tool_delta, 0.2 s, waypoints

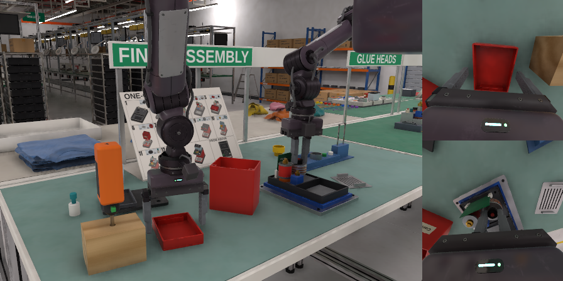R 263 284 974, 0 100 0, 95 0 30, 21. L -73 348 689, 0 100 0, -94 0 -35, 110. Base. Camera 374, 0 23 97, 100 -1 0

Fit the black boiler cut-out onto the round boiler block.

R501499501500500500513 L499500500500500500472 B500500500
